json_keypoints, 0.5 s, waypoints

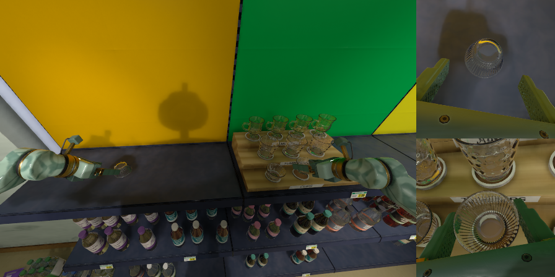R 458 -416 81, 75 18 -64, 24 -97 0, 72. L 493 372 74, 58 -27 -77, -42 -91 0, 92. Base. Camera 99 -6 499, 80 -5 -60, -6 -100 0
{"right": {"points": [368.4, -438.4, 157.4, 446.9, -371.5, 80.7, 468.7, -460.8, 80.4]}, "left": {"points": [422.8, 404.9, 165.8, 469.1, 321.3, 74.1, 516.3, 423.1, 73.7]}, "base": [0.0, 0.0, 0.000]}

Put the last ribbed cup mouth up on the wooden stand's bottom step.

{"right": {"points": [366.3, -438.1, 140.1, 446.9, -374.7, 64.7, 467.1, -457.1, 64.8]}, "left": {"points": [450.9, 391.7, 130.2, 497.2, 308.1, 38.5, 544.2, 410.0, 38.0]}, "base": [0.1, -0.2, 0.000]}
